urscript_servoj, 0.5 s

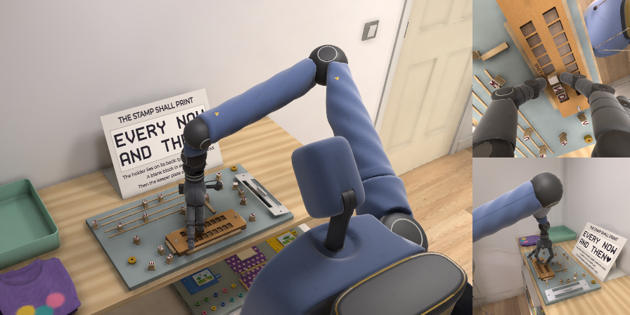R joints 116 20 -115 115 -66 19 31, 644 -9 63, -5 -1 -100, -88 47 4, 73, tips 0 -20 177, 15 25 178, -15 126 155. Torso joints 550. Base. Camera -499 650 1310, 66 -46 -60, -54 -84 6
servoj([2.0307, 0.3482, -2.0154, 2.0049, -1.1526, 0.3237, 0.5399])
rq_move(132)
set_thumb([0.000, -0.020, 0.177])
set_index([0.015, 0.025, 0.178])
set_middle([-0.015, 0.126, 0.155])
set_torso([0.550])
set_base([0.000, 0.000, 0.0000])

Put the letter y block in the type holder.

servoj([2.0675, 0.3878, -2.0177, 1.9852, -1.1722, 0.3670, 0.5409])
rq_move(143)
set_thumb([0.000, -0.016, 0.174])
set_index([0.015, 0.025, 0.177])
set_middle([-0.015, 0.126, 0.156])
